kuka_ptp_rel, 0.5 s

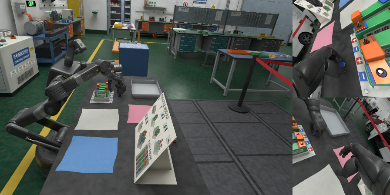R joints 151 67 -104 109 109 -72 9, 500 -261 963, 0 0 -100, 82 57 0, 49, tips 14 15 124, 24 79 125, 6 79 125, -10 40 66, -22 39 60. L joints 107 27 -79 102 88 -64 6, 517 -32 817, 0 0 -100, -34 94 0, 16, tips 15 -25 124, 16 -68 126, 6 -44 74, -10 -41 66, -21 -39 60. Torso joints 101. Base. Camera 606 -1497 1513, 9 90 -44, 100 -6 8

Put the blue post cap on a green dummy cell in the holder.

R: GRIP(49.0)
L: GRIP(7.4)
L: SET_thumb({thumb_x -0.1, thumb_y -5.0, thumb_z 1.3})
L: SET_index({index_x 0.0, index_y 5.0, index_z 1.4})
L: SET_middle({middle_x 0.6, middle_y 0.2, middle_z 0.1})
L: SET_ring({ring_x 0.1, ring_y 1.2, ring_z 0.2})
L: SET_little({little_x -0.1, little_y -0.1, little_z 0.7})
